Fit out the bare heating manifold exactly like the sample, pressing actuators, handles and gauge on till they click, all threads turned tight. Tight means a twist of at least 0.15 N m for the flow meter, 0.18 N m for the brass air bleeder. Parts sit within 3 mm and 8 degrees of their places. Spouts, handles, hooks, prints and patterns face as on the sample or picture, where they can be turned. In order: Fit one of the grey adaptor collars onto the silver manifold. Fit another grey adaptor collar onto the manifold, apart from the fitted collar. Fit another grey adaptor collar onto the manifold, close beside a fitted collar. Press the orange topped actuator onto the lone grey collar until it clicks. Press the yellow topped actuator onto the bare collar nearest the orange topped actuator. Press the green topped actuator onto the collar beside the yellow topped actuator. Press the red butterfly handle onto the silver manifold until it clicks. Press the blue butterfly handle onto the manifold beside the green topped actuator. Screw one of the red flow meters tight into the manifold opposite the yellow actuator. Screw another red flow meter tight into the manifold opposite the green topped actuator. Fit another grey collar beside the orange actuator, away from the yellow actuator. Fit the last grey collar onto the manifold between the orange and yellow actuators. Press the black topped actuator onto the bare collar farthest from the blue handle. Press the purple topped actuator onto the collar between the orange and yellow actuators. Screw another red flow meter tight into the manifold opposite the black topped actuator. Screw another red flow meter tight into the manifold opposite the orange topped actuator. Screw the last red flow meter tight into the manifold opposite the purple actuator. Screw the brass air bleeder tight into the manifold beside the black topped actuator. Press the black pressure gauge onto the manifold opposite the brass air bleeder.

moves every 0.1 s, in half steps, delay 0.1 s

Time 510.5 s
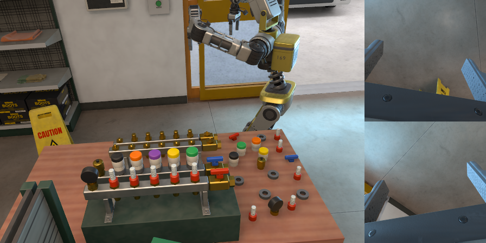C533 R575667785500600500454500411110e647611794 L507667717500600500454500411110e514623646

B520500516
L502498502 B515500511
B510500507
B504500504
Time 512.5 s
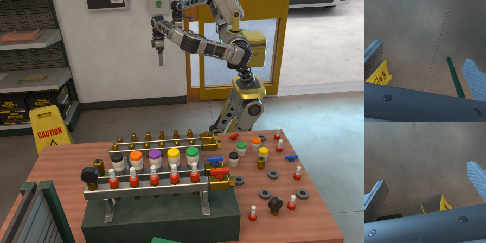C533 R477667750500600500513500401110e531611798 L459666656500600500513500401110e505623601

R500500500 B541503583
B541503584
B541503584
B541503582
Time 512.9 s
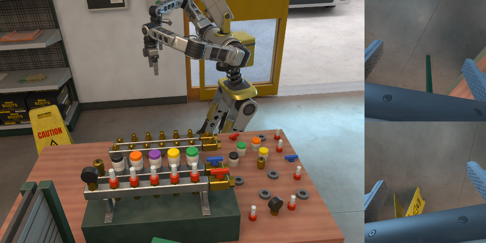C533 R446667720500600500537500407110e486611780 L453666624500600500537500407110e511623582

B540503580
B538503578
B536503575
B534502571
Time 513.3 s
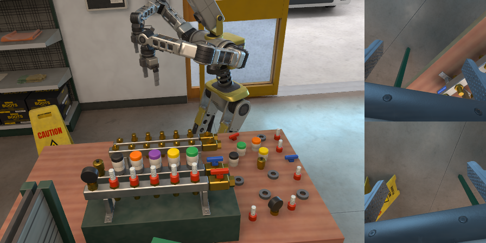C533 R426667685500600500558500418110e451611752 L455666593500600500558500418110e521623566

B533502567
B530502562
B527502556
B524501550
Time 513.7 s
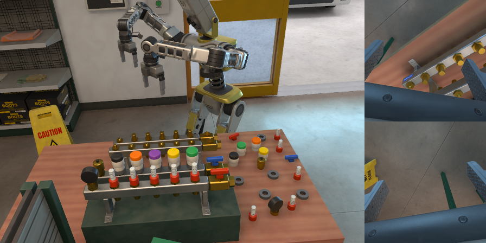C533 R416667654500600500572500431110e427611725 L461667569500600500572500431110e531623555

L500498502 B522500544
B519500537
R500500502 B515500530
B511501523
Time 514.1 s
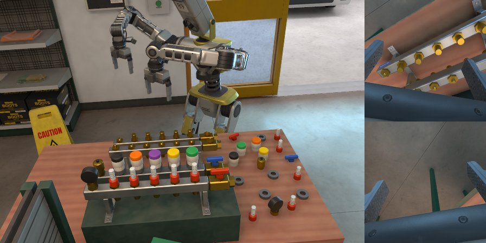C533 R412667633500600500580500440110e415611706 L468666555500600500580500440110e538623550

B507500516
R500500502 L498500502 B504500508
hold
hold
